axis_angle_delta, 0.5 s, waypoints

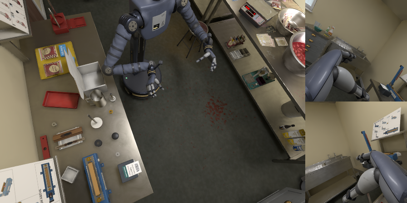R 509 -283 1066, 94 -1 -34, 16 -87 48, 96, tips 15 -12 123, 21 106 124, 4 106 125, -13 107 122, -28 104 102. L 559 78 1170, 20 -97 -17, -94 -15 -29, 96, tips 15 12 123, 21 -106 124, 4 -106 125, -13 -107 122, -28 -104 102. Base. Camera 749 -670 2062, -20 29 -94, 61 78 11

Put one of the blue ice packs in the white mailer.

right position: 0.1 0.0 0.0; thumb: 0.0 0.0 0.0; ring: 0.0 0.0 0.0
left position: 0.1 0.0 0.0
base: -7.4 0.0 0.0
